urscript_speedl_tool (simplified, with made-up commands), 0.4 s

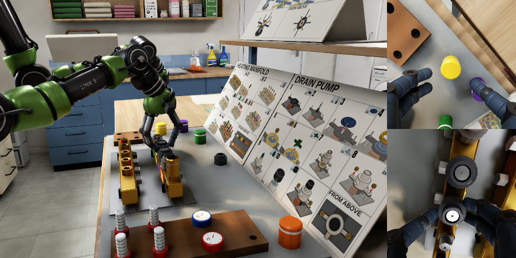R -93 287 797, 0 100 -1, -86 0 -51, 34, tips 0 -27 146, 12 24 147, -12 23 147. L -129 269 1116, 0 100 0, 58 0 82, 54, tips 0 36 145, 12 -35 146, -12 -35 146. Base. Camera 377, -1 30 95, 100 2 0

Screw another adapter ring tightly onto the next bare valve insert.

right: speedl(in_tool([0.004, 0.003, 0.001, 0.00, -0.01, 1.91]), a=5)
right: rq_move(227)
right: set_thumb([0.000, 0.058, -0.019])
right: set_index([0.000, -0.032, -0.013])
right: set_middle([0.000, -0.036, -0.014])
left: speedl(in_tool([0.000, 0.000, 0.000, 0.00, 0.00, 0.00]), a=5)
left: rq_move(146)
left: set_thumb([0.000, 0.000, 0.000])
left: set_index([0.000, 0.000, 0.000])
left: set_middle([0.000, 0.000, 0.000])
set_base([0.000, 0.000, 0.000])
